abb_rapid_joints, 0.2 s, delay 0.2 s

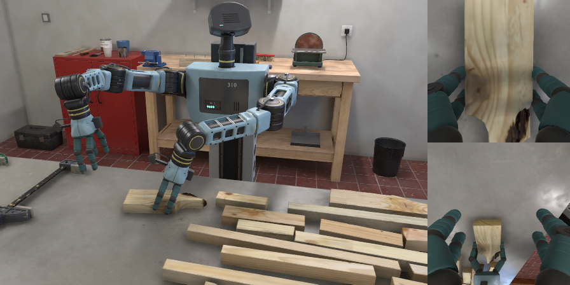R joints 107 34 -102 47 -69 98 2, 598 -297 142, -4 17 -99, -98 -20 1, 101, tips 19 -59 131, 19 59 131, -19 59 131, -19 -59 131. L joints 86 -1 -87 45 -82 71 -126, 593 -82 24, 7 -38 -92, -99 -17 0, 82, tips 19 49 132, 19 -49 132, -19 -49 131, -19 50 132. Torso joints 613. Camera 1517 287 614, -90 -21 -38, -23 97 -1
T_ROB_R: MoveAbsJ [106.8,34.4,-101.9,47.2,-68.6,97.7,1.6], vmax, fine, tool0;
T_ROB_R: g_MoveTo 101.3;
T_ROB_R: Set_thumb [18.6,-58.8,130.9];
T_ROB_R: Set_index [18.6,58.7,131.2];
T_ROB_R: Set_middle [-18.6,58.7,131.2];
T_ROB_R: Set_ring [-18.6,-58.7,131.2];
T_ROB_L: MoveAbsJ [86.3,-1.3,-86.9,44.8,-82.1,70.8,-126.4], vmax, fine, tool0;
T_ROB_L: g_MoveTo 81.8;
T_ROB_L: Set_thumb [18.6,49.0,131.8];
T_ROB_L: Set_index [18.6,-49.0,131.9];
T_ROB_L: Set_middle [-18.6,-49.0,131.4];
T_ROB_L: Set_ring [-18.6,49.6,131.7];
Set_torso [612.5];

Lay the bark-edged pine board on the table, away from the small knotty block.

T_ROB_R: MoveAbsJ [106.6,33.9,-101.5,47.0,-68.5,97.5,0.4], vmax, fine, tool0;
T_ROB_R: g_MoveTo 101.9;
T_ROB_R: Set_thumb [18.6,-58.9,130.9];
T_ROB_R: Set_index [18.6,59.5,131.4];
T_ROB_R: Set_middle [-18.6,59.5,131.4];
T_ROB_R: Set_ring [-18.6,-59.5,131.4];
T_ROB_L: MoveAbsJ [88.0,-2.9,-86.8,42.8,-82.6,70.8,-122.7], vmax, fine, tool0;
T_ROB_L: g_MoveTo 66.9;
T_ROB_L: Set_thumb [18.6,24.2,130.9];
T_ROB_L: Set_index [18.6,-10.1,127.6];
T_ROB_L: Set_middle [-18.6,-8.0,126.2];
T_ROB_L: Set_ring [-18.6,8.6,127.3];
